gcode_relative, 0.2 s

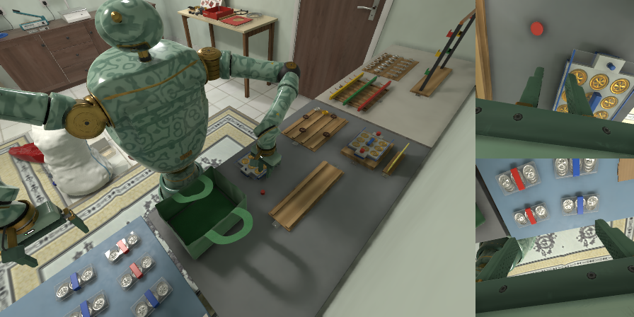R 310 -456 215, 0 0 -100, 0 -100 0, 110. L 438 180 56, 0 0 -100, -100 1 0, 32. Base. Camera 799 -259 741, -52 44 -73, 69 73 -6

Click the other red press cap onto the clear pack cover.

T2 G91 G1 X20.7 Y-31.8 Z-4.1
